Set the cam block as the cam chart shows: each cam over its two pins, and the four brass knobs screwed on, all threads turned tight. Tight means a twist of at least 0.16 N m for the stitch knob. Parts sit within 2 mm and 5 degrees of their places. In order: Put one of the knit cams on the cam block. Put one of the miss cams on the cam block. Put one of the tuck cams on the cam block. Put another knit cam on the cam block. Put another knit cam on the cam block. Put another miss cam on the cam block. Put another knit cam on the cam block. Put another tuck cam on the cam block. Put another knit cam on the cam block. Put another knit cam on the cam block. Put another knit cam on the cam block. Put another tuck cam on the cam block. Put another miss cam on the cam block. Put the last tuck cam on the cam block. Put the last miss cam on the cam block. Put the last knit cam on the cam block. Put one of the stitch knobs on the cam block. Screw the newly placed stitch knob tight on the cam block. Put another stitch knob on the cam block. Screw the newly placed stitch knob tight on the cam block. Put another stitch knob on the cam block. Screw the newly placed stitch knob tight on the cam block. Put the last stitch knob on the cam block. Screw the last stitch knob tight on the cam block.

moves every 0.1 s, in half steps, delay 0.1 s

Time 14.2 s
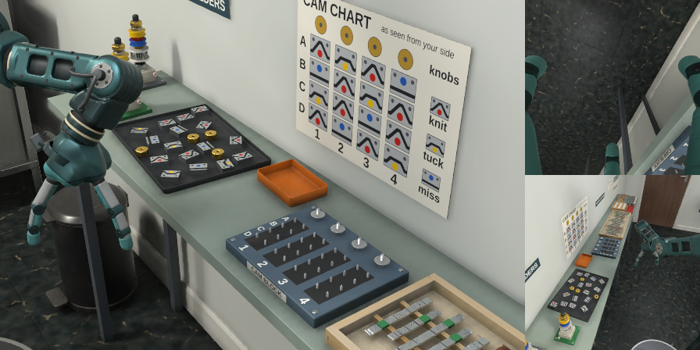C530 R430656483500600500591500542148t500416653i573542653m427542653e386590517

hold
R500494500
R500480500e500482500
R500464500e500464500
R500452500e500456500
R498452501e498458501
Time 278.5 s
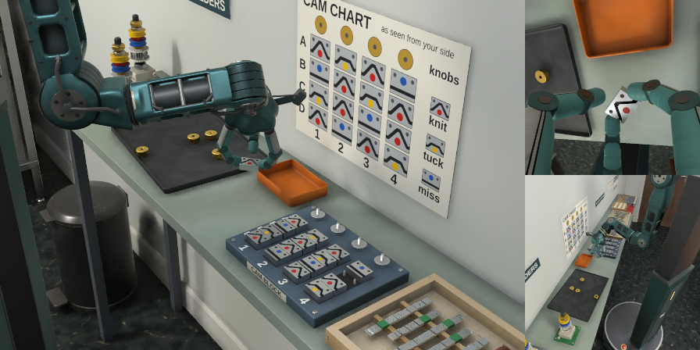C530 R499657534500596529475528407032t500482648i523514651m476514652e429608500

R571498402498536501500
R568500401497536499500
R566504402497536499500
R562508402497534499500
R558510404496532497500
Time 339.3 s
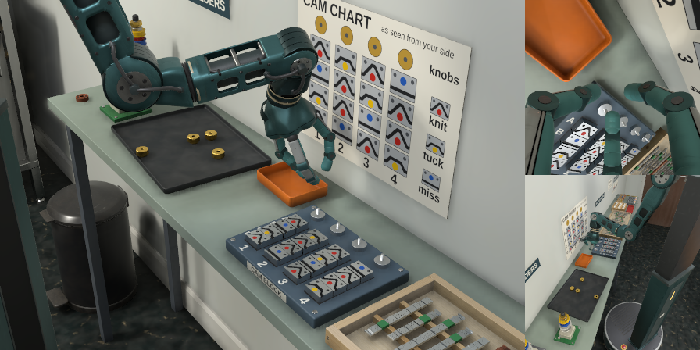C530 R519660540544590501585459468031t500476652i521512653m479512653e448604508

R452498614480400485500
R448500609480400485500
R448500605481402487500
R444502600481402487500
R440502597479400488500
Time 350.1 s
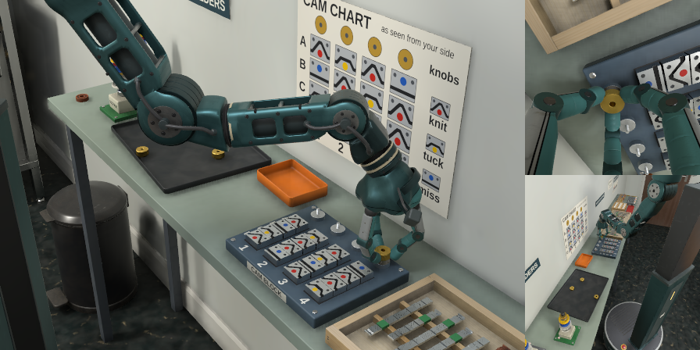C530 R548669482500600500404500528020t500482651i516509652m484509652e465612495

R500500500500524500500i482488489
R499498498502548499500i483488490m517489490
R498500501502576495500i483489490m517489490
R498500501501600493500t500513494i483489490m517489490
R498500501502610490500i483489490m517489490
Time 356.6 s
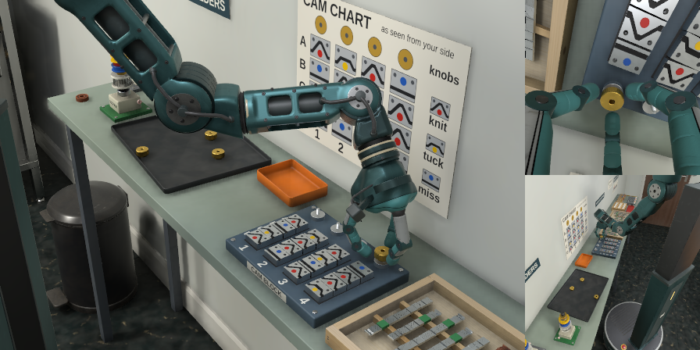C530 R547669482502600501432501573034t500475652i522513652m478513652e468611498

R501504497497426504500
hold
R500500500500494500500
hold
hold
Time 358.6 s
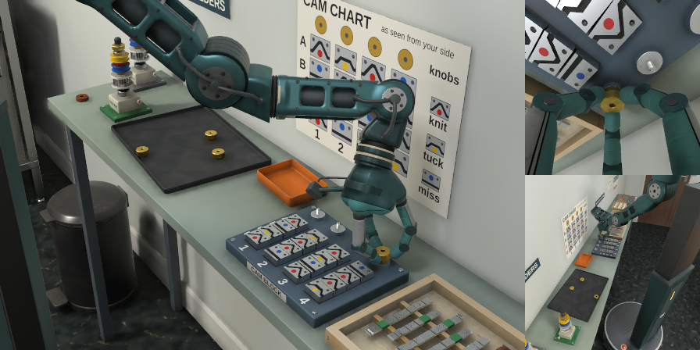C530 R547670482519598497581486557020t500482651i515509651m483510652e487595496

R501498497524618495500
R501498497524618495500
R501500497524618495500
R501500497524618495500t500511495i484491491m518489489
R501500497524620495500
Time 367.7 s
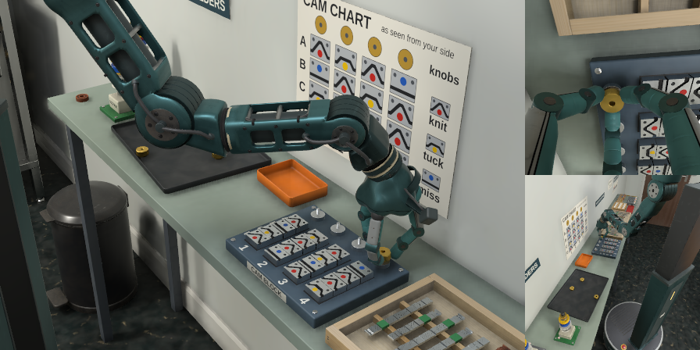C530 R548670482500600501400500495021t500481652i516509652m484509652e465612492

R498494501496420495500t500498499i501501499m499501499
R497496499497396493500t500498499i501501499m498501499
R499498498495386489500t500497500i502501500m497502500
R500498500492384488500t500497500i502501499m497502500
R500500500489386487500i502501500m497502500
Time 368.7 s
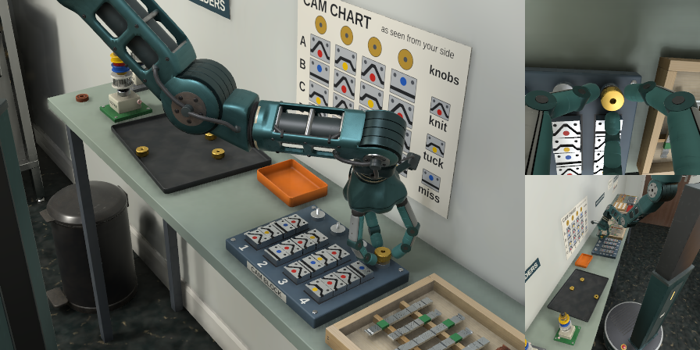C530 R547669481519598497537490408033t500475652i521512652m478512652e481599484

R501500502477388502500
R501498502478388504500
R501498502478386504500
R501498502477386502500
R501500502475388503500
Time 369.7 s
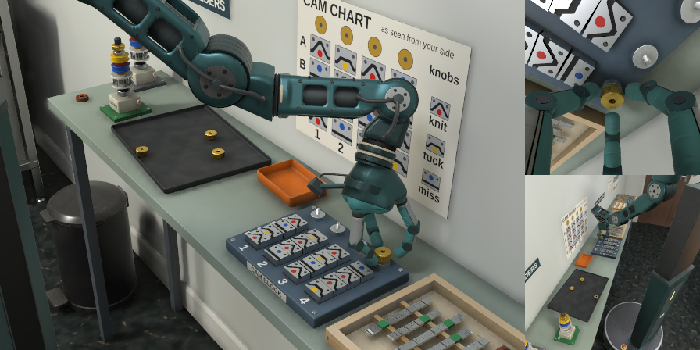C530 R548669482517598499549493587034t500474653i522513652m478513653e481601499

R500500500485386514500
R501504502487384515500
R500506500489386514500
R499506498493394512500
R501504497496432506500
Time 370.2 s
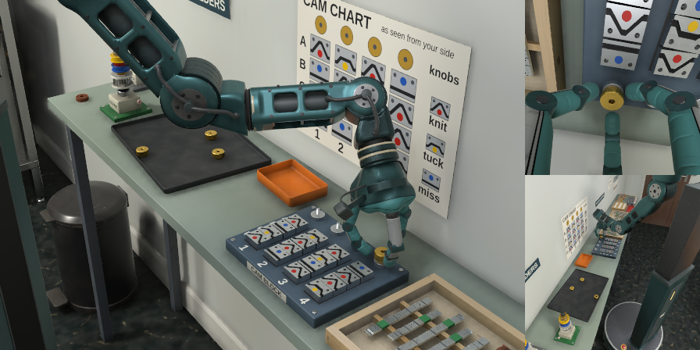C530 R547669482506600499458503590034t500474653i522513652m478513653e470610499

hold
R500502500500496500500
hold
Rt500504500i498499500m503498500
R498498501500504500500t500509500i493496500m508496500
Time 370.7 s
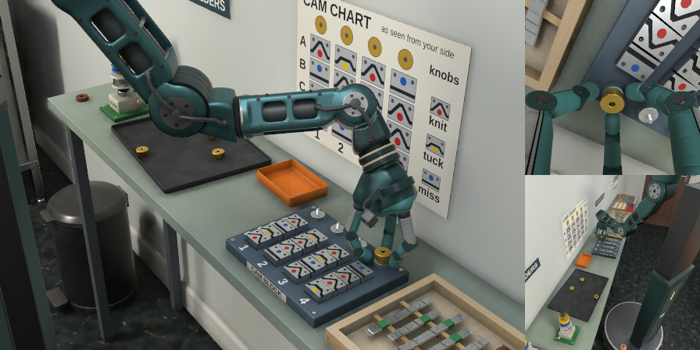C530 R548670482504600500440503580034t500474653i522513652m478513653e469611498

R498498501500510500500t500503499i498499499m502499499
R500498500501520497500t500507497i491495496m509495496
R499500498501532497500t500511494i486492493m514492492
R498500501504556494500t500510496i488493495m513493494
R498500501504580489500
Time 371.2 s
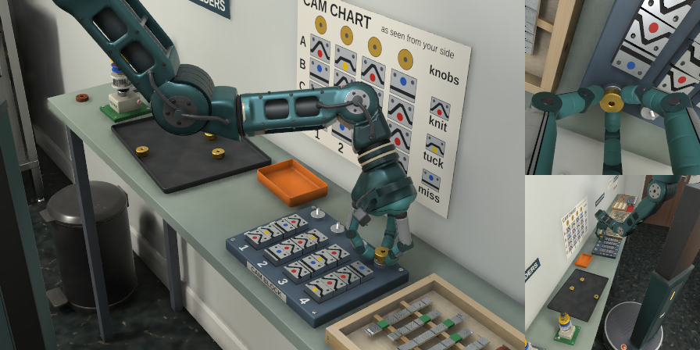C530 R547670482507600500463503593021t500481651i515509651m484509651e471609499

R498500501507600488500t500509496
R498500501513612485500t500510496i489493494m513492493
R498500501515618484500t500512495i487493493m515491492
R498500501516618488500t500513494i485492492m517490490
R500500500521618492500t500513494m518489489
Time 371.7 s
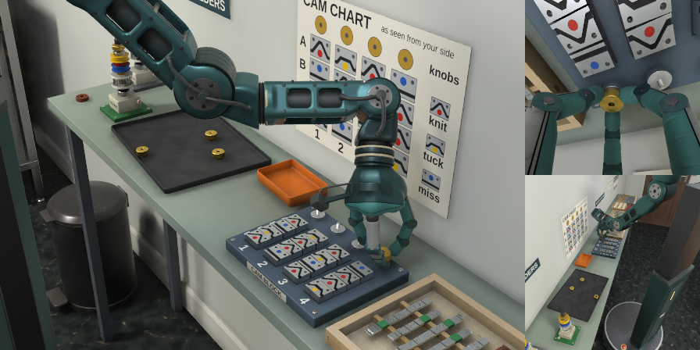C530 R547670482518598497559491580020t500481651i515509651m483510652e482600499

R500500500523618493500
R499500498524618495500
R499498498522618496500
R500500500523618498500i484491491
R500500500524618495500
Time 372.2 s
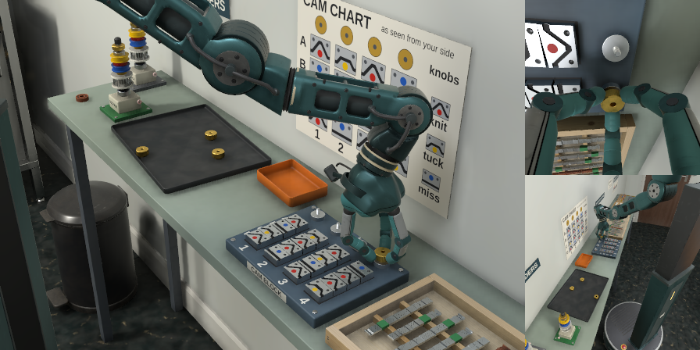C530 R547670482519598496597481483020t500482651i516509652m484509652e491589490

R499500498524618495500
R499500498524618495500t500511496i483491490
R500500500523618498500t500511495i482490489
R500500500524618500500
R500500500521618503500
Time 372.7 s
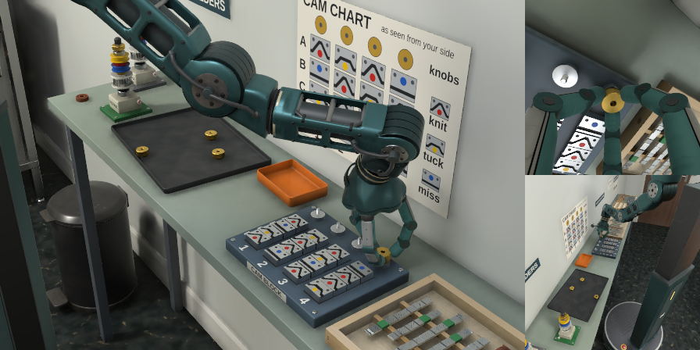C530 R547670482517598497538490408020t500482651i516509652m485509651e480600484

R500500500519620507500i482490489m516491491
R500500500515620508500
R500500500513620509500
R500500500509620509500
R500500500506620508500
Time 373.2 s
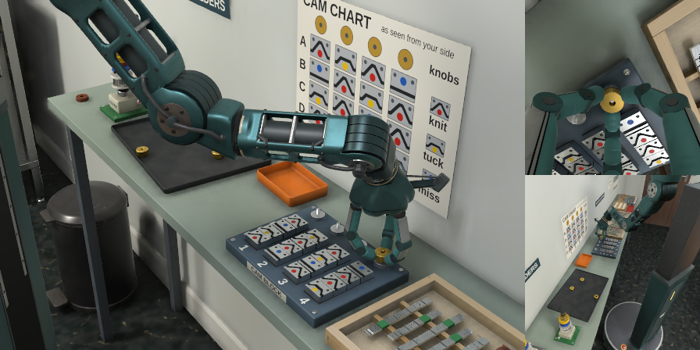C530 R548670481504600499427502432020t500481652i516509651m485509650e469609487

R500500500503614505500
R500500500502608504500
R501498502500574500500
R501498502497532499500
R500498500497508499500
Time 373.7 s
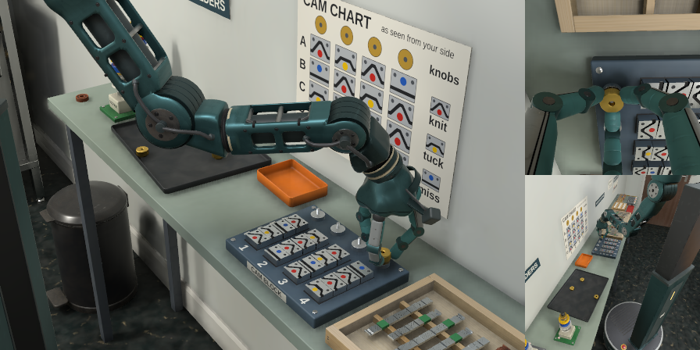C530 R548670482500600501400500500020t500481652i515509651m485509651e465612492

hold
Rt500512495i485492491m514492493
R500498500497496499500t500505498i493496497m507496497
R500496500499492498500t500499500i500500501m501500500
R500494500500478500500t500499500i501500500m499500500
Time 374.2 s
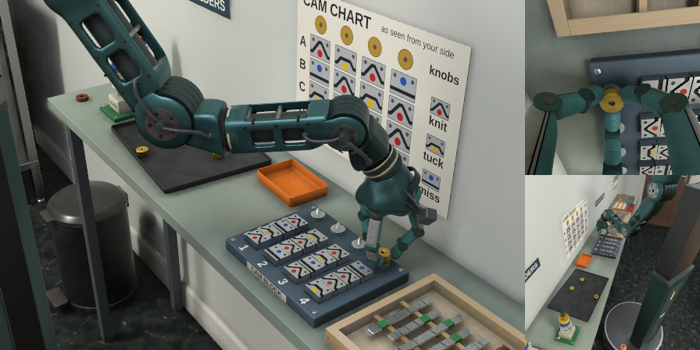C530 R548670482500600500400500498022t500480652i516509652m484509651e465613493

R500494500499458498500t500498499i501501499m499501499
R500496500498430496500t500498500i501501499m498501500
R497496499497406495500t500497499i502501499m498501499
R499496498496392491500t500498500m498501500
R499498498492388488500m498501500
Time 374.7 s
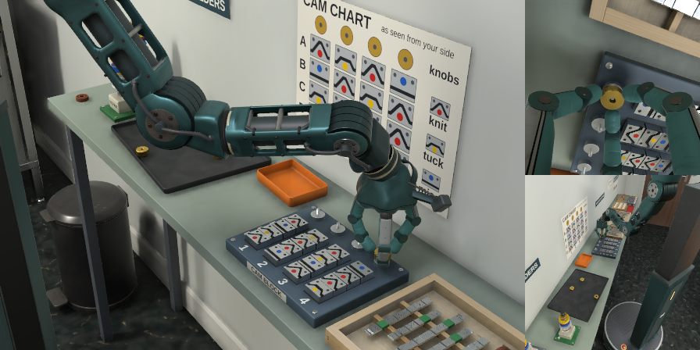C530 R547669482503600499417502444027t500477651i519511651m482510651e468610488

R500500500489388487500t500499501i502501501m498501501
R500500500488388488500t500499501i502501501m497502501
R500500500486388489500i502501501
R500500500482388491500t500499500i502501501m498501501
R500500500480390494500
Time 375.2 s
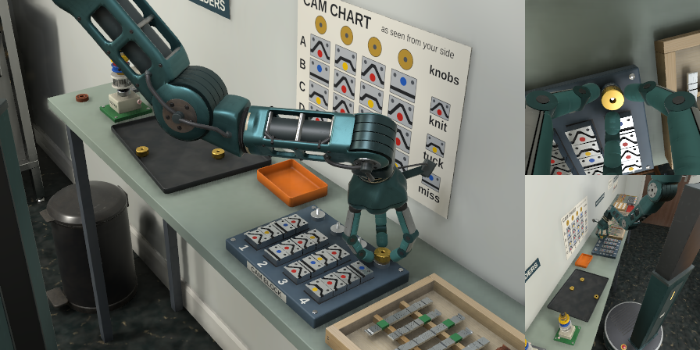C530 R547669481517598497516494402033t500475652i521512652m479512652e477602484

R501500502479390497500
R501498502479390501500
R501498502479390503500
R501498502478392504500
R500500500478392504500
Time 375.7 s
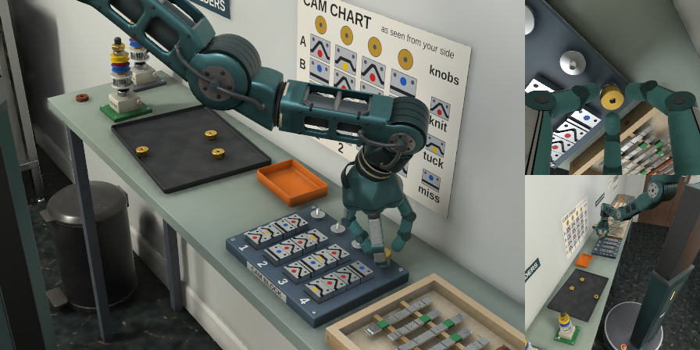C530 R547669481520598497591480464035t500474652i522513652m478513652e489591488

R500500500478390504500
R501500502478390504500
R499500503478390504500
R498502501478390504500
R500506500480390505500
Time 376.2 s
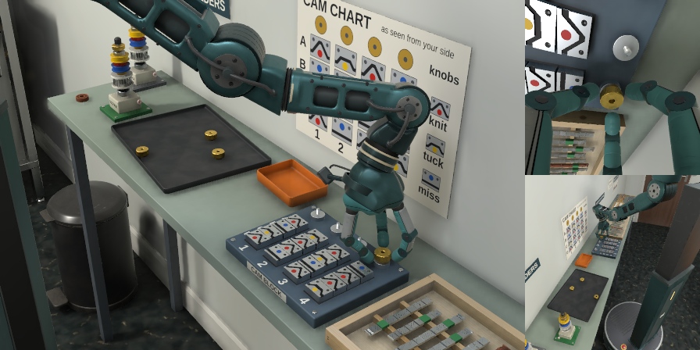C530 R547669482519598498583485554035t500474652i522513652m478513652e485597497

R500506500481392507500
R500504500486424507500
R497502499493466503500
R500502500498492501500
R500502500
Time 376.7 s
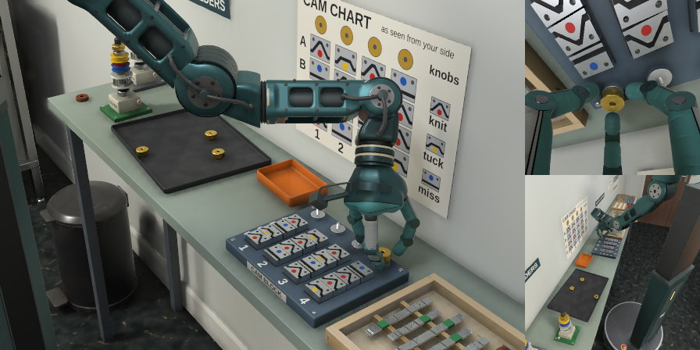C530 R547670481516599498533497594035t500474652i522513652m478513652e479603500

hold
Ri499499500m501499500
R500498500500504500500t500506500i494497500m506497500
R500498500502508499500t500511500i491495500m510494500
R501500502503516496500t500504499i494497498m506497498
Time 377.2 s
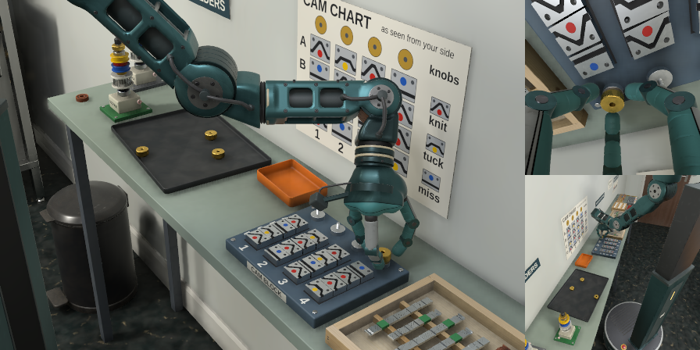C530 R547670482516599498535497594028t500477652i519511653m481511653e479603500

R500500500503526496500t500510495i485492492m515491492
R498500501509548496500t500517490i477487484m523487484
R500500500513570494500t500519490i476486484m525486483
R500498500517590494500
R500498500522606494500t500518490m525485483
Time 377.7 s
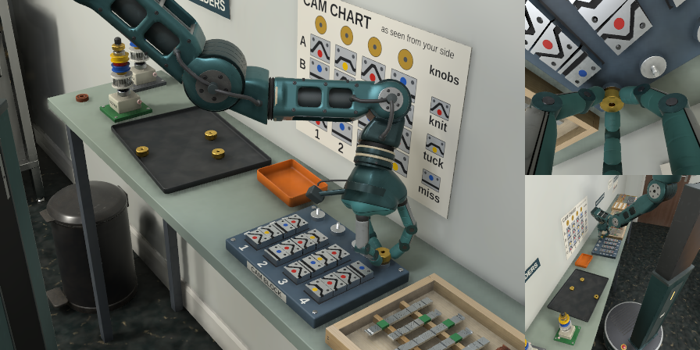C530 R547670482519598497577487563020t500482651i515509651m484509652e485597497

R500498500522614496500
R500498500523614498500t500518490i476486483m526485482
R500498500525614497500i475485483
R500498500524614495500t500519490i474485481m527484481
R500498500524614495500
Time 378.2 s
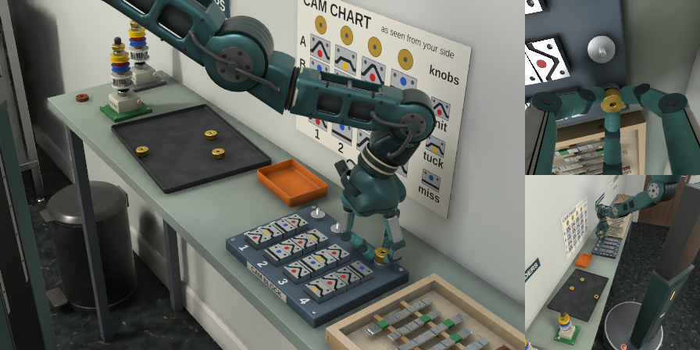C530 R548670482519598497590481462019t500482650i515509652m484509651e490590488

R500498500524614495500
R500498500523614498500
R500498500522614500500
R500500500521614503500
R500500500520616506500m525485483
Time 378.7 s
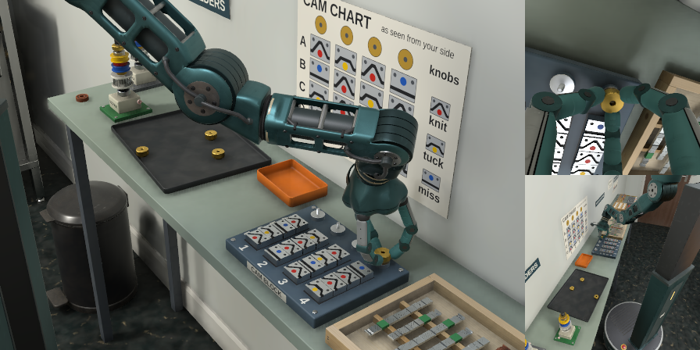C530 R548670481515599496510495401019t500482651i515509651m485509650e478602484

R501498502518616509500
R501500502516616510500
R501500502511616510500
R501500502509618509500t500522488m524486484
R501500502506606508500
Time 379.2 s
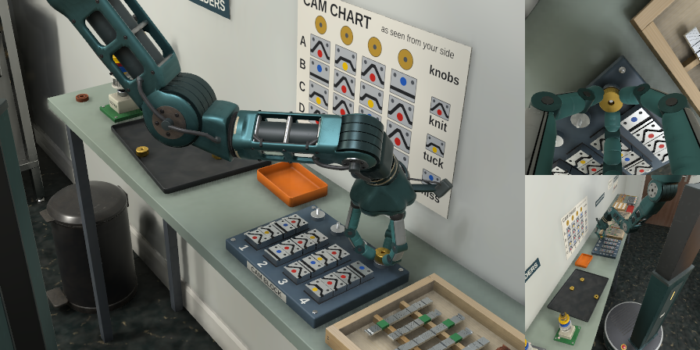C530 R547670481503600499418502443020t500481651i515509651m485509650e467611488

R501500502503586505500
R504500503501554502500i476485483m524485484
R501500502498524501500
Ri475484483m525484483
Ri475484483m525484483
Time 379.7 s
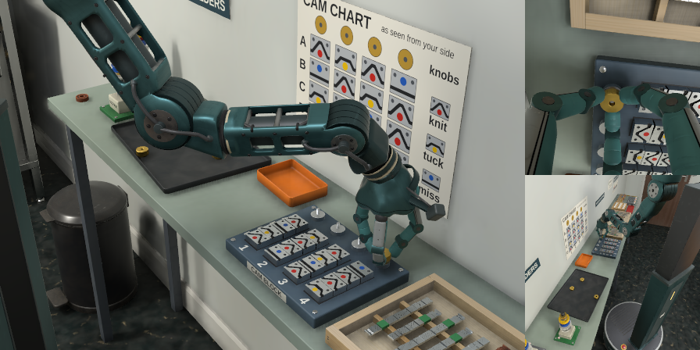C530 R548670481501600500402501482019t500482651i515509651m485509651e465612491

Ri475484482m525484483
R501500502501508502500i475484482m525484483
R501500502501520502500i475484482m525484483
R501500502500526500500i475484482m525484483
R499500503500528500500i475484482m525484483
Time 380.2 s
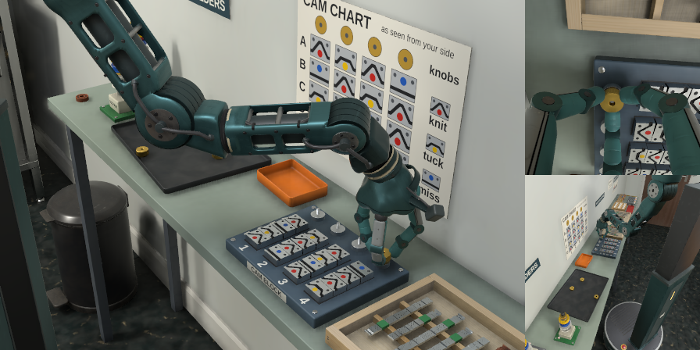C530 R548670481500600500400500492020t500482651i515509651m484509651e465612492

R499500503500520500500i475484482m525484483
R501500502500510500500i475484482m525484483
Ri475484482m525484483
Ri475484482m525484483
Rt500519490i477485484m523485485
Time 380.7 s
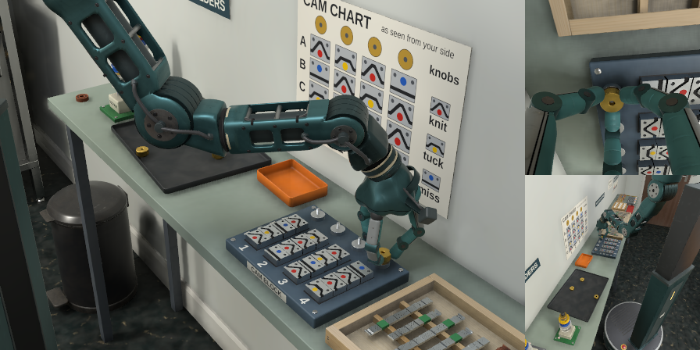C530 R548670481500600500400500500021t500481651i516509651m484509651e465613493

Rt500509496i489493494m511493494
Rt500499500i500500501m500500501
Rt500499500i501500500m499500500
R501500502t500499500i501500500m499501500
R500498500t500498500i501500499m499501499
Rt500497500i502501499m497502499
hold
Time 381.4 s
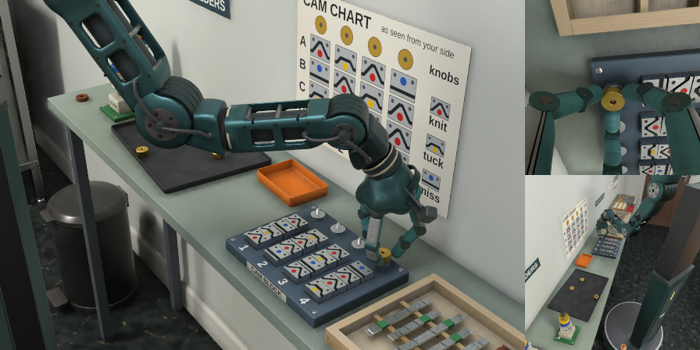C530 R548669482500600500400500501027t500478651i519511652m482511651e465613493

R498498501t500499500m498501500
Rt500499500i502501500m498501501
Rt500498501i503502501m498501501
Ri502501501
R499498498t500500501i499500500m501499500
R499490498t500500501i501501501m499500501
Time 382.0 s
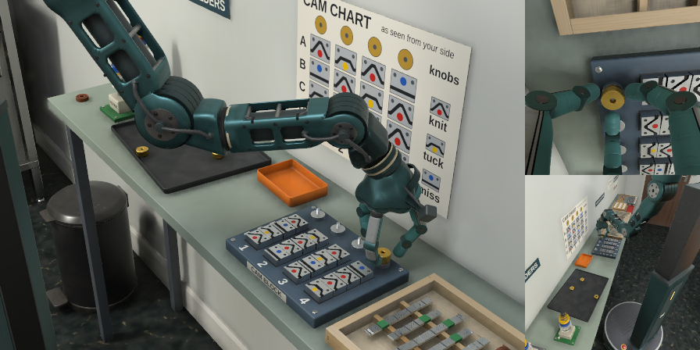C530 R548669482500600500400500501033t500475652i522512652m479512652e465613493

R500480500t500501500i499499500m501499500
R500470500t500502499i498499499m502499499
R495468507495488503500t500501500i499500500m501500500
R485472516489472505500
R476480529486454507500
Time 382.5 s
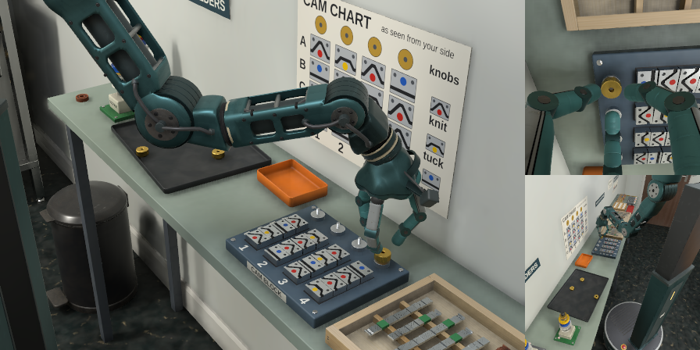C530 R546661484499600495401498487031t500476653i521512652m479512652e464613493

R469484537480440509500
R463488547476426509500
R459490553475416508500
R453496560477408507500
R453498564476402505500
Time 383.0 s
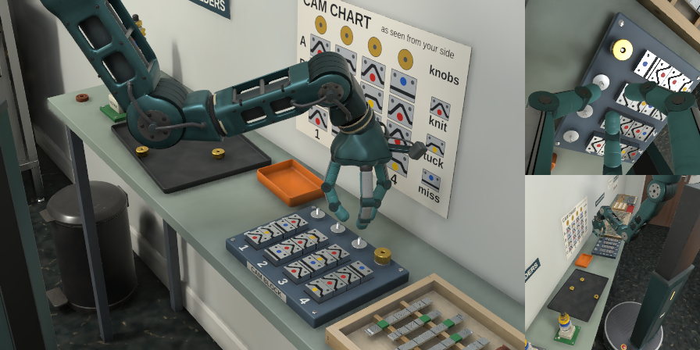C530 R535659497505596473436482425031t500476653i521512652m479512652e458616499

R452502572478400504500
R452504576479398501500
R452504581479398499500
R453504587481398498500
R455504592480400496500
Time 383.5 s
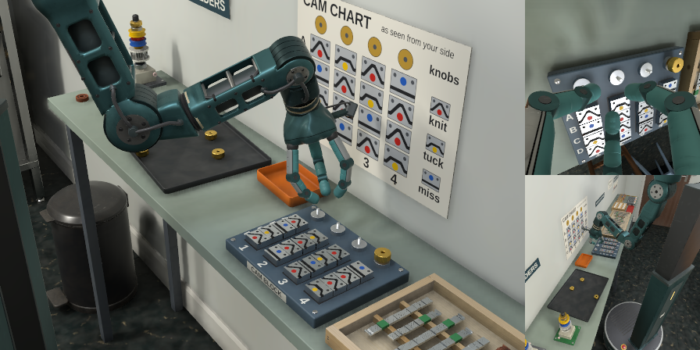C530 R523660519534590472521464409031t500476653i521512652m479512652e446620505

R457504596481400493500
R458504598480400490500
R461504599481400487500
R459502599480400485500
R460500601478402482500
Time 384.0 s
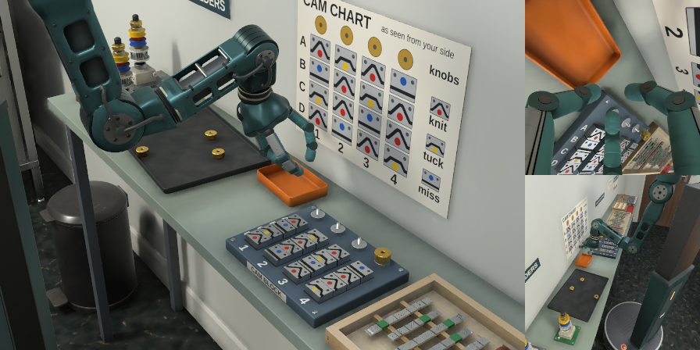C530 R512660546559581500576444469031t500476653i521512652m479512652e438622508

R460500601477402480500
R459500599476402478500
R458498598474402479500
R455498597472402478500
R455500592468402480500
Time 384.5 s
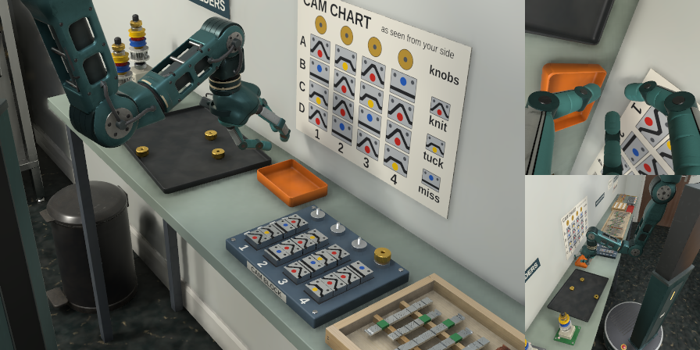C530 R502660571559573533560432542031t500476653i521512652m479512652e435622513

R454500589465404481500
R454500584461406483500
R451502579457408485500
R450508572453412489500
R449512564448416494500
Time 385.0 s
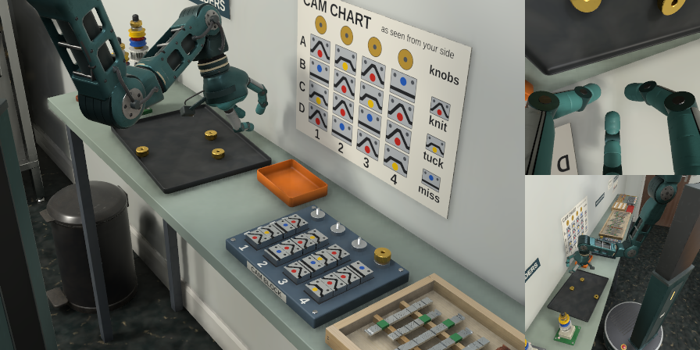C530 R489661593534582545491455589031t500476653i521512652m479512652e437619526

R448518554446420499500
R447524541445428506500
R448528530448438512500
R450528522453446514500
R458526514462456514500
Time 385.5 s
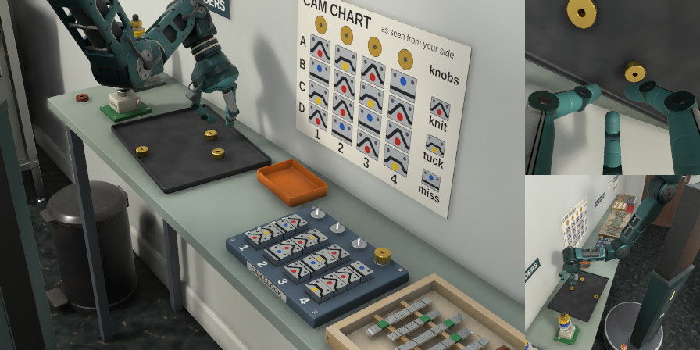C530 R473668603506599511433496574031t500476653i521512652m479512652e438609546

R465522506470466512500
R480514501482478509500
R491506500
hold
hold
